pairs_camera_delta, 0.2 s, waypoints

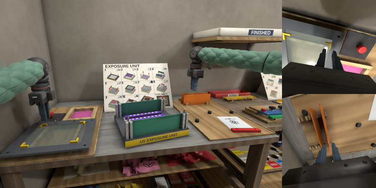R 330 -36 961, 0 96 28, 20 27 -94, 18. L -412 99 663, -1 96 28, -17 -27 95, 20. Base. Camera 353, 0 -96 -28

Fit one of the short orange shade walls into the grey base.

R: position x=+4 y=+14 z=+8 rotation rx=+0.0 ry=+1.3 rz=+0.3 | L: position x=+0 y=+0 z=+0 | base forward=+0 left=+0 turn_left=+0.0
